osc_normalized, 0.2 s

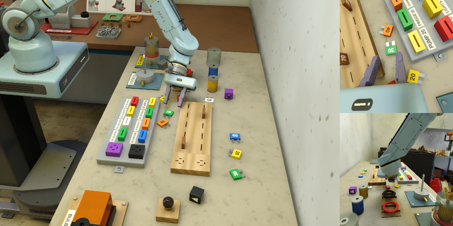R 585 -153 34, -18 -75 -64, -97 23 1, 38. Camera 709 -975 620, -11 79 -61, 99 14 0

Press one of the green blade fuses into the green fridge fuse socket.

[0.000, -0.001, 0.000, 0.000, 0.000, -0.001, -0.05]
